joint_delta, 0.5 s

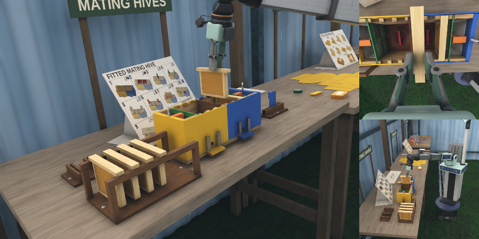R joints 9 104 191 191 -10 -96 -129, 881 -174 263, 11 -20 -97, -88 -48 0, 19. Torso joints 644. Camera 1206 748 408, -19 -93 -31, -97 23 -10

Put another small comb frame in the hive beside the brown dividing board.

R500463494494500536507481
